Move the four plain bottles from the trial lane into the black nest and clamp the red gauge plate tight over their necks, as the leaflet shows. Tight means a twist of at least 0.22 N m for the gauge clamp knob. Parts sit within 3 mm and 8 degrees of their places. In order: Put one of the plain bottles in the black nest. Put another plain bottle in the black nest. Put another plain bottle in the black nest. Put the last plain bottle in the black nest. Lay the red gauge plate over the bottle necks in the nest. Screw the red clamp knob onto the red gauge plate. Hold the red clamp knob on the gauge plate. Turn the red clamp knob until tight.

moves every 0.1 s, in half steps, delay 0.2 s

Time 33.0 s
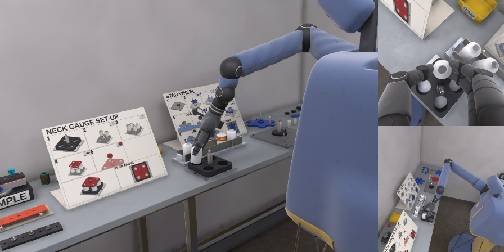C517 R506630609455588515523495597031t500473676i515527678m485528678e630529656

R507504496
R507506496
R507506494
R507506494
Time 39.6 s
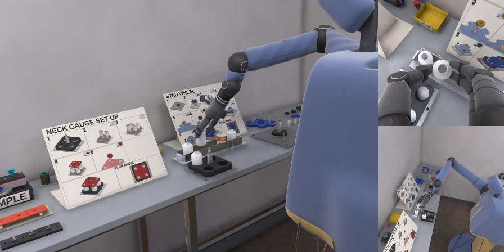C517 R511623640451581531549497587033t500473676i515527678m485529678e647531660

R508498470502538500500e412428457
R506496470502538500500e405416444
R506496470504540499500e402420438
R509498472504538497500e403426432
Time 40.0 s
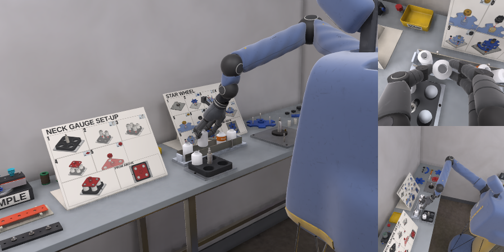C517 R513623635461581544571496570033t500473676i515527678m485529678e631518653

R509498472504538497500e406430427
R507496472504538499500e409434423
R507498472502538500500e415444421
R507496472502540500500e421450420
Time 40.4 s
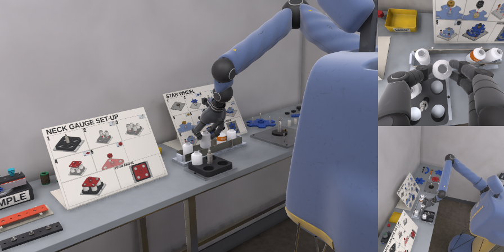C517 R515623630474580555588495548033t500473676i515527678m485529678e611501639

R507498472502538500500e424458419
R505500474502538500500e429466421
R504502479502536500500e434472426
R504510479502532500500e439480431
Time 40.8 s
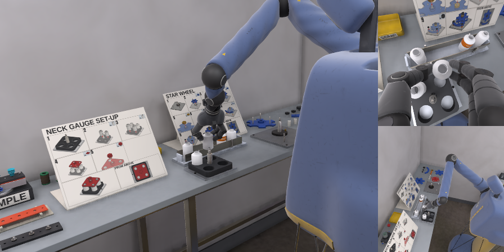C517 R517623624490579561598496521033t500473676i515527678m485529678e594489621

R504516481502526500500e446486437
R503528485500516498500e454494446
R502536489e465498458
R501524494500500500500e479500478
